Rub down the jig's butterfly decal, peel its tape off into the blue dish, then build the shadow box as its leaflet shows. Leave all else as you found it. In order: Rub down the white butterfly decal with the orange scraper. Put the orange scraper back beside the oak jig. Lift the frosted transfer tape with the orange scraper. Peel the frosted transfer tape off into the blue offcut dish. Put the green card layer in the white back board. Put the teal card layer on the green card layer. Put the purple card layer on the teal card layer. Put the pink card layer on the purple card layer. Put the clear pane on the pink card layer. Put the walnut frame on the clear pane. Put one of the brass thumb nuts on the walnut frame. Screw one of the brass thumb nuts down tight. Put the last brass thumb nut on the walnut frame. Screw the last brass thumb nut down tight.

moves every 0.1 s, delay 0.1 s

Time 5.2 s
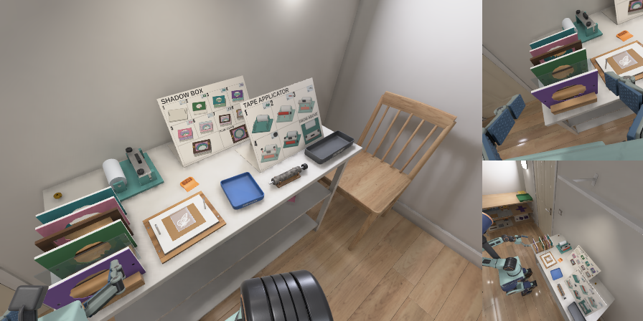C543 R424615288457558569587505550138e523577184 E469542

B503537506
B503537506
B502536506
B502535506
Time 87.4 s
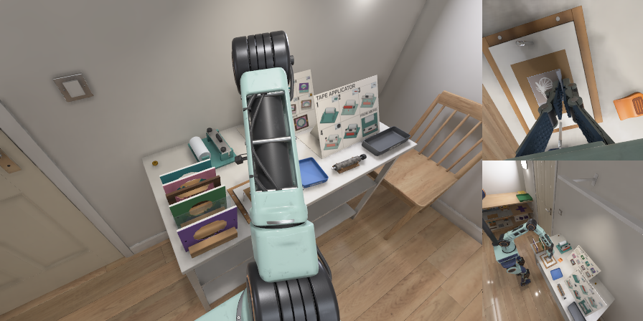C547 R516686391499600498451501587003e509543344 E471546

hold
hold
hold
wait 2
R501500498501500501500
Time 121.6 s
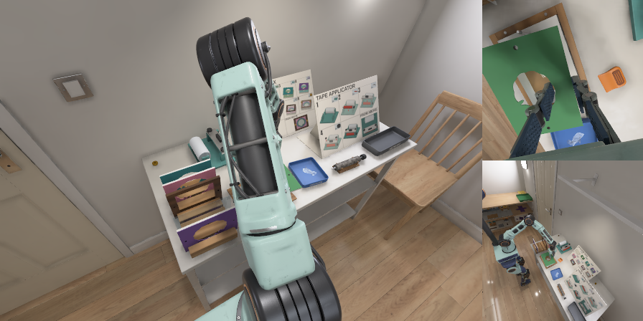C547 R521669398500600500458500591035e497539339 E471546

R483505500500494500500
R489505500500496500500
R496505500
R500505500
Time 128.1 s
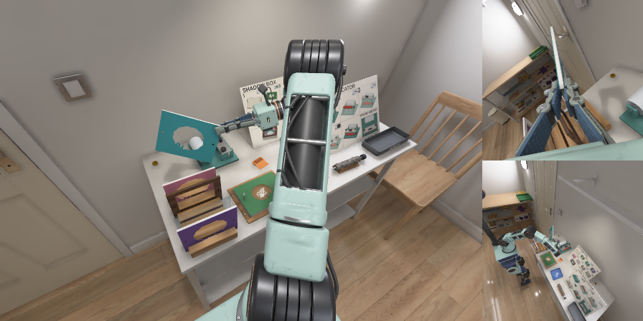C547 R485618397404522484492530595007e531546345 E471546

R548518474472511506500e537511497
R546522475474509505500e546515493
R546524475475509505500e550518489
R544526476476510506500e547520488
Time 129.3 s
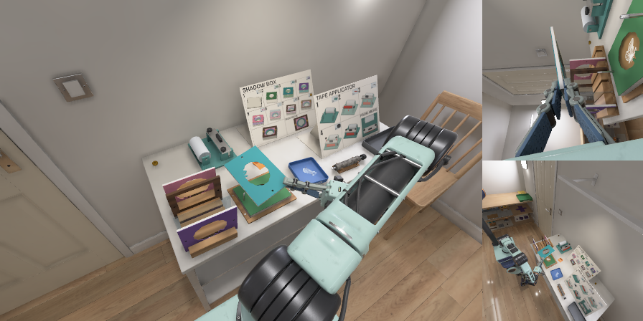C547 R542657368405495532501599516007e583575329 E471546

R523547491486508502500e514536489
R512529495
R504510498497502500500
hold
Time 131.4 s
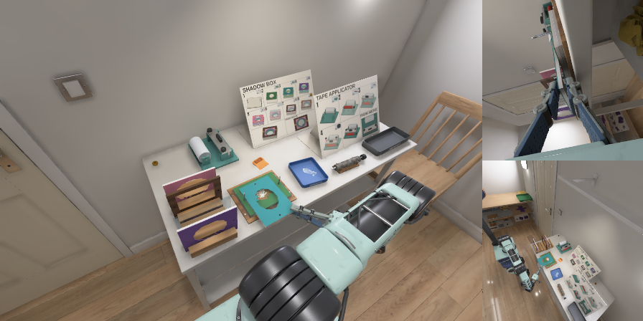C547 R553690364409499541499600499015e591608322 E471546

R519460495496491480516
R504451500496485475500
R493450503496481473508
R485457507496481472500
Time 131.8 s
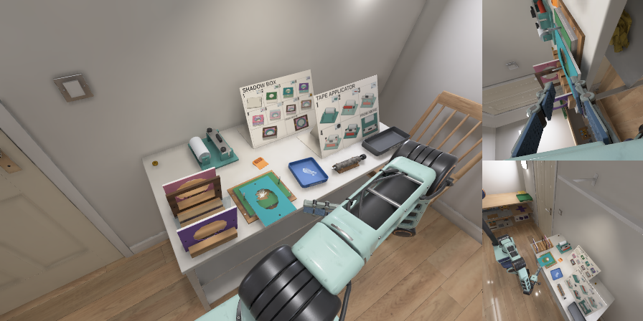C547 R561675361407524529524597497032e587581327 E471546

R482464511498481471510
R480474517499481469500e436434509
R478484522500482469509
R476494526501484469500
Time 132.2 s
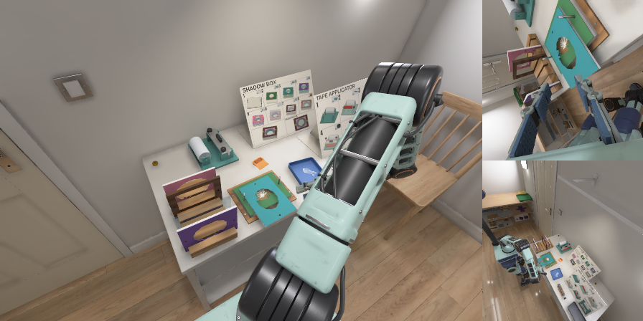C547 R554660365423564504564577506047e561547333 E471546

R475503528503484468500
R477513526505484469500
R481521523506484469500
R485530520508483469500e434500507
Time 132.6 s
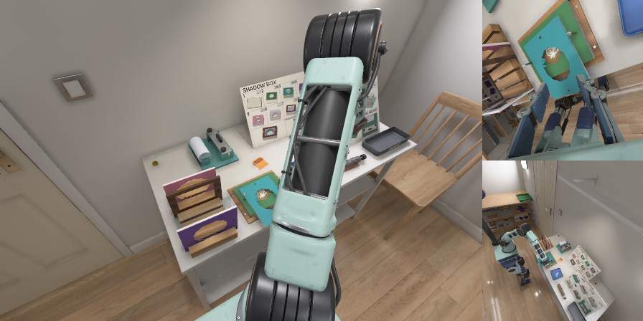C547 R544661377461592493588539528054e533533335 E471546

R487532518509483472500e430509510
R492521510506489482500e453509506
R499507503
hold
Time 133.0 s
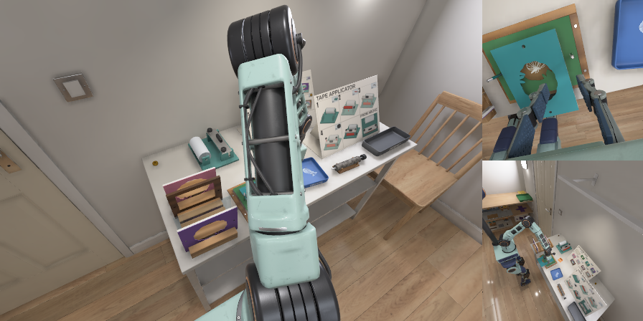C547 R538672383499600499587501549054e509535337 E471546

hold
hold
hold
R497515500500499500495
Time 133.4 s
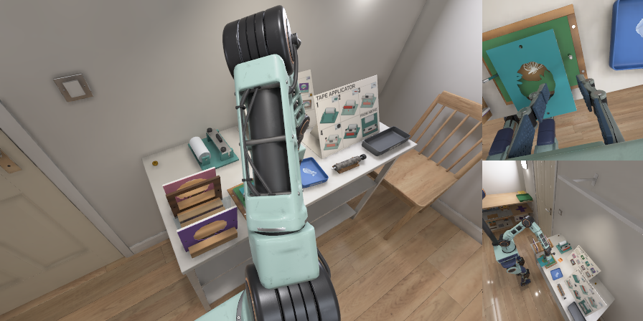C547 R539672384500600500587500550054e508535337 E471546

R494529500500498501500
R496529500
R498521500
R500510500
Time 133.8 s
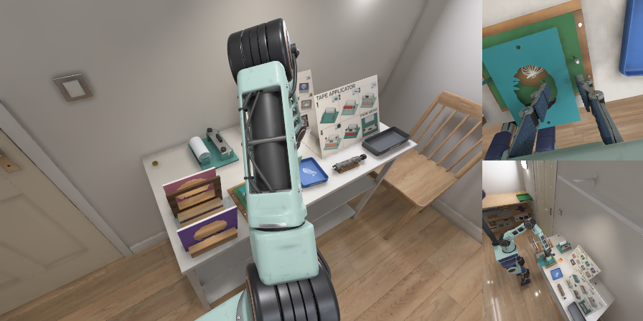C547 R537682383499600500586501551049e509540342 E471546

R500503500
hold
R500500500500500500468
hold
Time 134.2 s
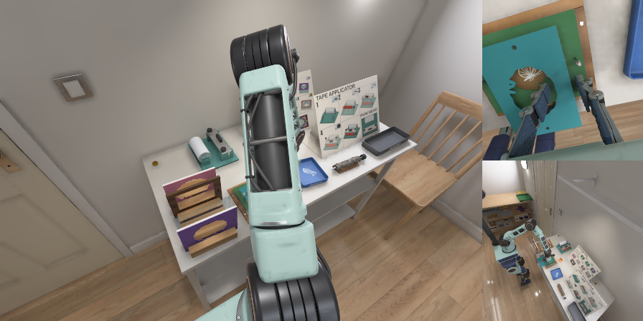C547 R537684383499600500586501551049e509542343 E471546

hold
hold
hold
hold
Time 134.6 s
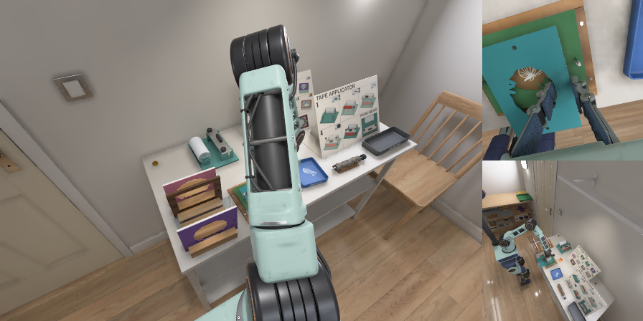C547 R537684383499600500586501551031e509542343 E471546

hold
hold
R500484500
R500468501500499500500
R499466503500495500500
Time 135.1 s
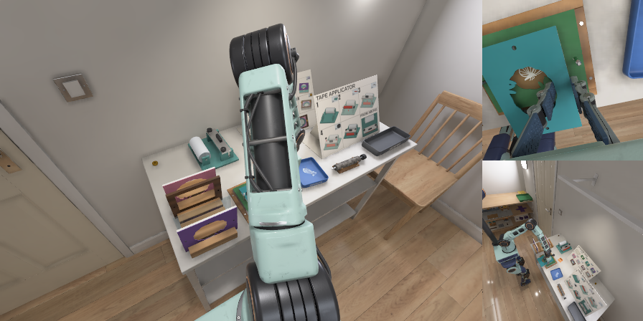C547 R537682383499600500586501551030e509540342 E471546

R498475506499489500500e488491490
R495486513499479500500e486500498
R491495517500469500500e490506504
R490499518500465500500e490508505
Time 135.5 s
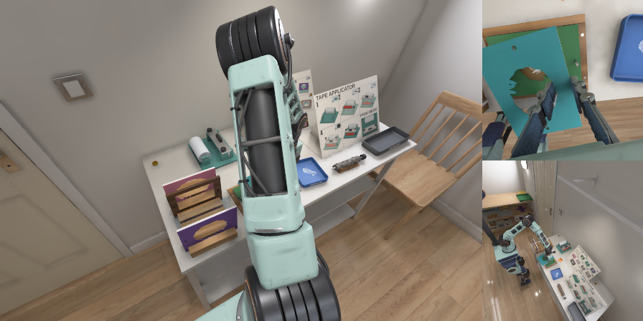C547 R536670387499600500576501566030e505535338 E471546

R489499516501465500500e494506504
R487499514501465500500e494504502
R486499512501465500500e491505502
R486499510501465500500e491504501
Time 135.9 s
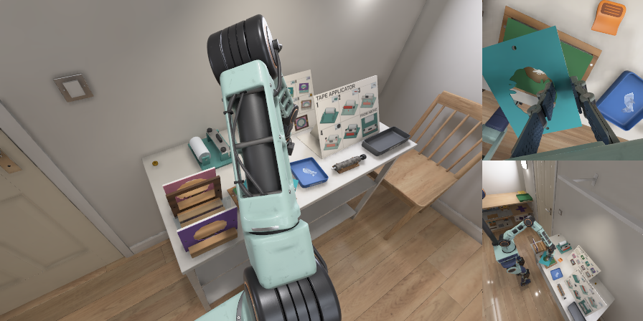C547 R531670394499600500531500595030e501538339 E471546

R486499508501466500500e493503500
R486499505500465500500e494502500
R487499503500467500500
R492500502500480500500
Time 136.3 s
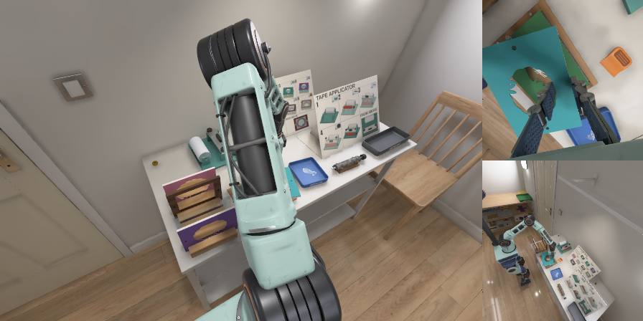C547 R524669397500600500477499597030e497540339 E471546

hold
R499500500500499501500
hold
hold
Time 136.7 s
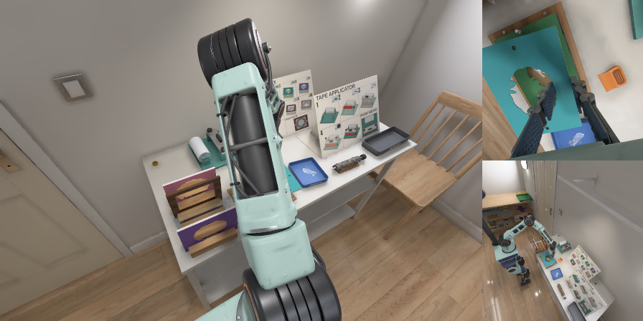C547 R522669398499600500460499592030e498539339 E471546

R492501500500497500500
R484503501499494500500
R480504501499494499500
R481505501500494499500
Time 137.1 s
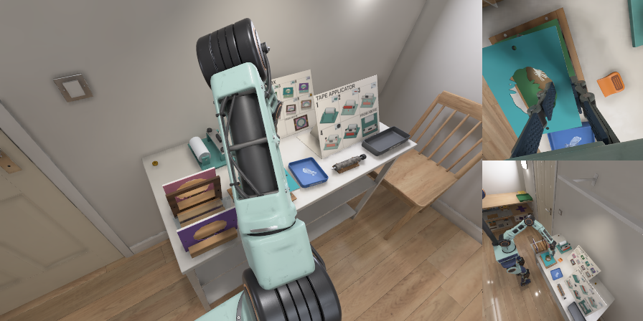C547 R519670398499600500456500590030e497540339 E471546

R489505500500496500500
R496505500
R500505500
R500505500
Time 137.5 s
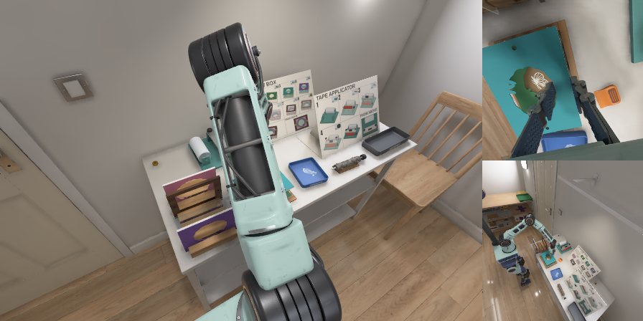C547 R514672398500600499451500587030e494541339 E471546

hold
hold
hold
R500506500
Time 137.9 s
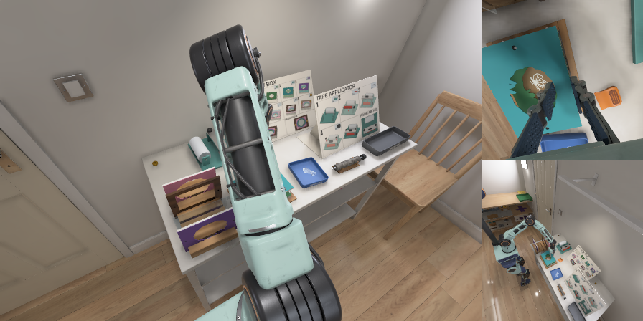C547 R514673398499600500451500587030e494542340 E471546

R500513500
R500516500
R500515500
R500515500501500500500
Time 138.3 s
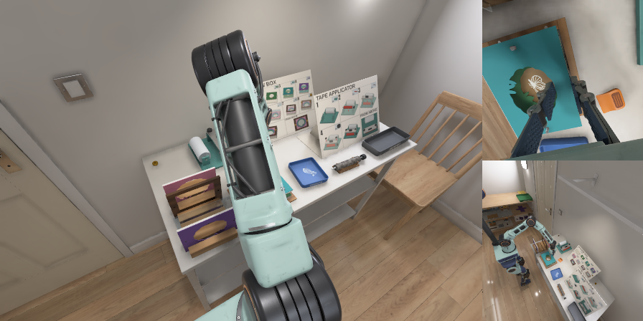C547 R514678398499600499451500587030e494544342 E471546

R500514500
R500509500
R500505500500500500513
R500503500
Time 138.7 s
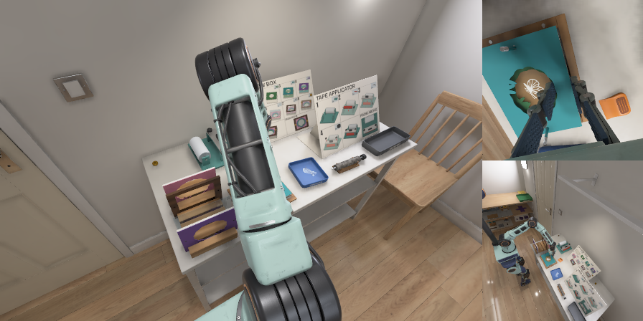C547 R514683398499600500451500587030e495547344 E471546

hold
hold
hold
hold
R500484500
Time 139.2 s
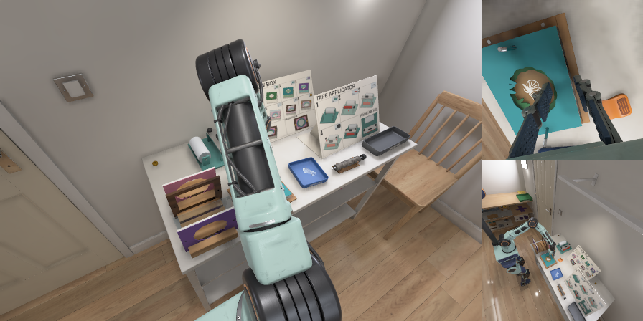C547 R514684398500600500451500587044e495548345 E471546

R500467498499500501497
R499457491497500505500
R499455483494501510492
R498463471490502517500
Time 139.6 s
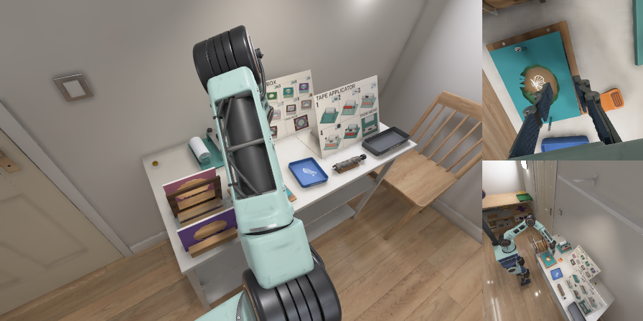C547 R513672397496600499451499587041e497540340 E471546

R495471461487502522495
R495477455485502525500
R494480452485502526497
R493483453485503527500
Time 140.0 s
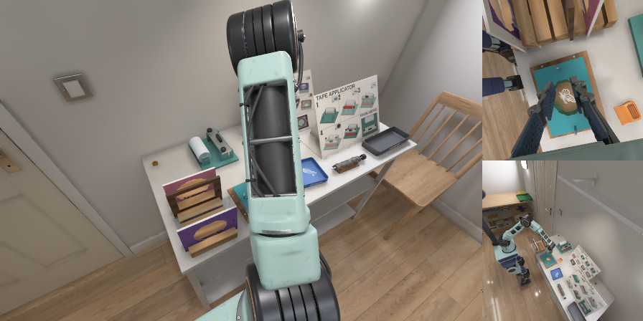C547 R512658381467593482453500588031e511532335 E471546

R492485453486502527500
R489490452487501526500
R486495456489500524500
R490499473493500515500
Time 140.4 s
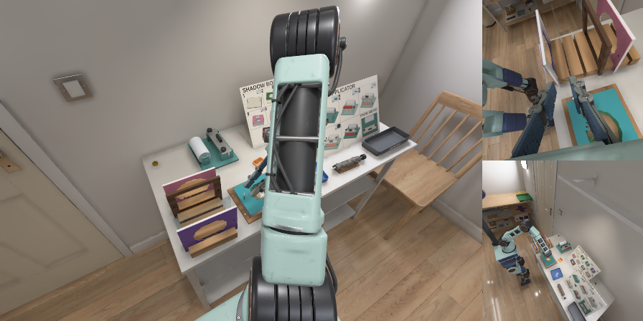C547 R508652360435569468456501590028e525535337 E471546

R497500490497500506500
R499500499
hold
hold
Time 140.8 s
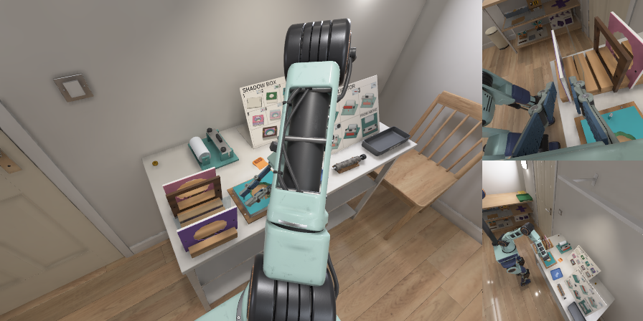C547 R505651353427558464456500590028e529538340 E471546

hold
R490508494
R481516489
R477519488
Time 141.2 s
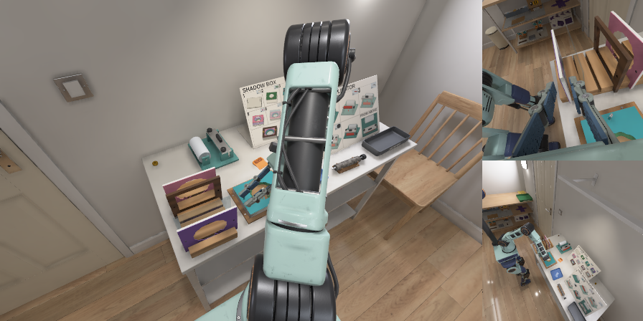C547 R504653352427558464455500590028e529538340 E471546

R479518489500499499500
R487510493
R496503497500500500500
hold
